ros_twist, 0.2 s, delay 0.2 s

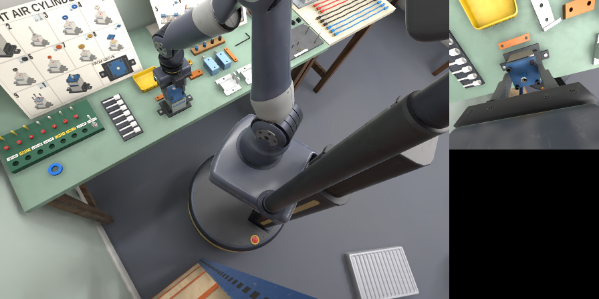R 414 -5 887, 0 0 -100, -39 -92 0, 57. Base. Camera 76 396 1608, 10 -40 -91, -85 -52 13

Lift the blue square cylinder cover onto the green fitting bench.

twist: {linear: {x: 0.000, y: -0.004, z: 0.020}, angular: {x: 0.00, y: 0.00, z: 0.00}}
gripper: {position: 0.048}
cmd_vel: {linear: {x: 0.000, y: 0.000}, angular: {z: 0.00}}
